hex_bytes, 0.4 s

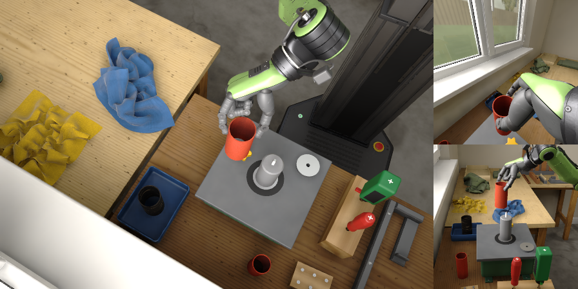R 77 655 295, -6 85 -53, -99 0 11, 30, tips 15 16 124, 15 77 125, 6 44 63, -10 42 56. Base. Camera 1775, 4 93 37, 100 -4 0

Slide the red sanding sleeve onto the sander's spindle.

95B50175C95D7E75F9DA3800800800800800800800800800800800800800800800
